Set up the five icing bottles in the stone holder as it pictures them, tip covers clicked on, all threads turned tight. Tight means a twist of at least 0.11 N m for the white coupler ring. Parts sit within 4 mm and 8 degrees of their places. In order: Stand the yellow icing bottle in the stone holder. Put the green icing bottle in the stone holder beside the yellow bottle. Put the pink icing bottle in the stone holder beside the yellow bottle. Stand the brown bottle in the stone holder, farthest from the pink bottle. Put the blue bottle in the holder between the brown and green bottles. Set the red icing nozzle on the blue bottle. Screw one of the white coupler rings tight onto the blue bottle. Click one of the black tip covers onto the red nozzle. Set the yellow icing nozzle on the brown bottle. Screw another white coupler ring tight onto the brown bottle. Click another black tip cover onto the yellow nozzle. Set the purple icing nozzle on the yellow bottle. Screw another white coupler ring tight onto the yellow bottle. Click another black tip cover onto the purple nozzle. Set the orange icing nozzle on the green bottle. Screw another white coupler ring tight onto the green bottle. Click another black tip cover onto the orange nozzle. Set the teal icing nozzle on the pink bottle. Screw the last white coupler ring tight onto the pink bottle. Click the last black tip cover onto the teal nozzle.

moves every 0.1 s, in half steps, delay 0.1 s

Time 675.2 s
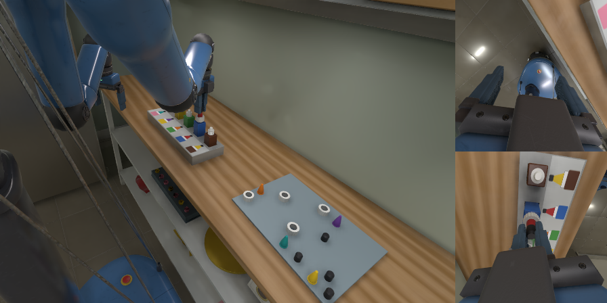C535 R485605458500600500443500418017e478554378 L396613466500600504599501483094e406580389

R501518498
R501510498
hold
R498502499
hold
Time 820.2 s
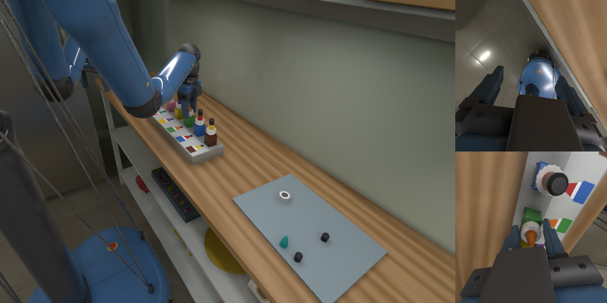C535 R473616473500600500469500405041e453569396 L365613506500600504599501483094e375580428

R500498500500392500500
R500498500500390500500
R500498500500390500500
R500500500498392499500
R500500500498390499500
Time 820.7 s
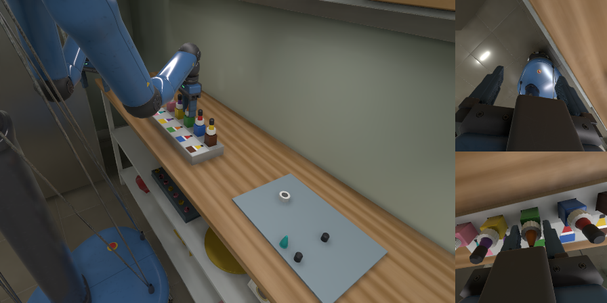C535 R473616473500600500567500425041e453569396 L365613506500600504599501483094e375580428

R500500500500390500500
R501500498500392500500
R501498498500392500500
R500498500500390500500
R500500500500390500500
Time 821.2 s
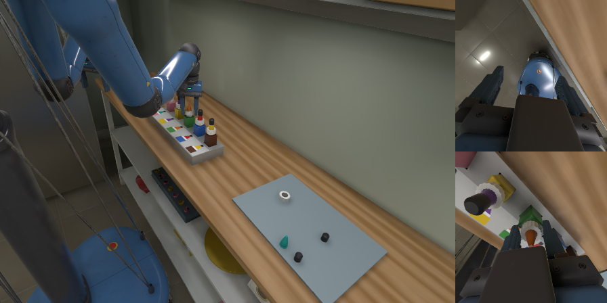C535 R473616473500600500598500519041e453569396 L365613506500600504599501483094e375580428

R498500499500390500500
R498498499500392500500
R500498500500392500500
R500500500500416500500
R500500500500460500500
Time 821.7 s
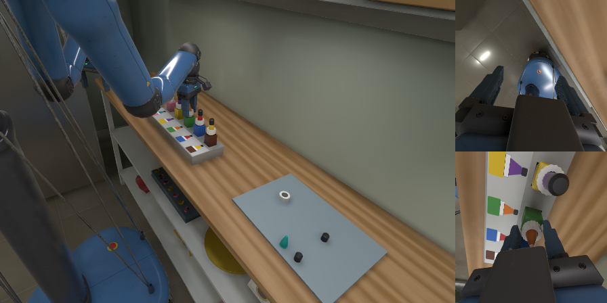C535 R473616473500600500533500595041e453569396 L365613506500600504599501483094e375580428

R500500500500490500500
hold
hold
R500498500500500500487
hold
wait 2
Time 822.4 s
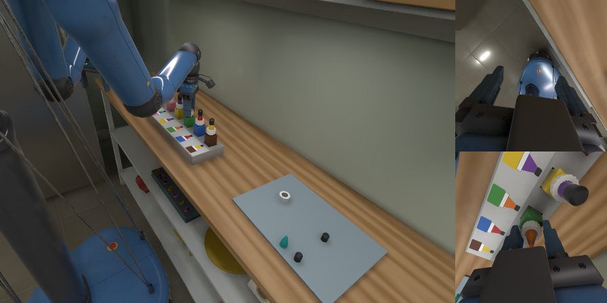C535 R473616473500600500515500599041e453569397 L365613506500600504599501483094e375580428

hold
hold
R500500500500526500493
R500502500500570500504
R501502498500598500500
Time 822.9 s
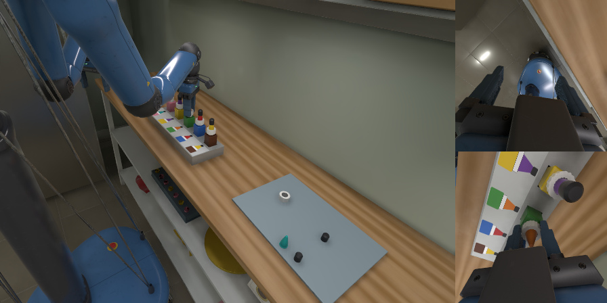C535 R473616473500600500530500595033e453569397 L365613506500600504599501483094e375580428

R501502498500608500500
R500502500500610500500
R500502500500608500500
R500502500500608500500
R500502500500610500500
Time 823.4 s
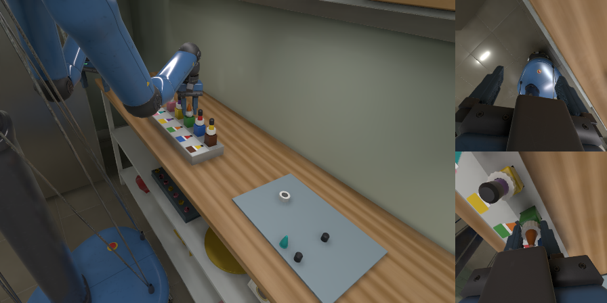C535 R473616473500600500597500524033e453569396 L365613506500600504599501483094e375580428

R500502500500610500500
R500502500500608500500
R501502498500608500500
R501504498500610500500
R501504498500610500500
